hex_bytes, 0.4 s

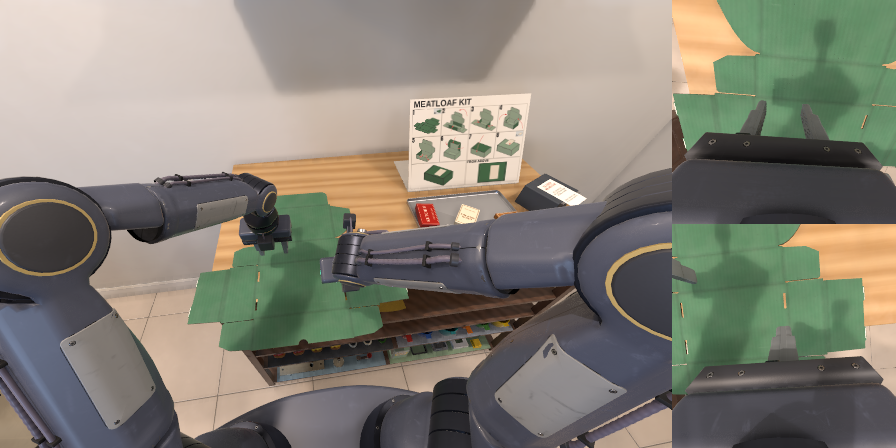R 19 539 342, -6 89 45, 99 0 12, 0. L -162 553 424, -2 98 17, 99 0 12, 50. Base. Head -8 47. Camera 624, 0 73 68, 100 0 0

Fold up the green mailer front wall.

8097FC80B7FF8067F5FF880B7FF8108047F47FC8C47BD7FF800800800
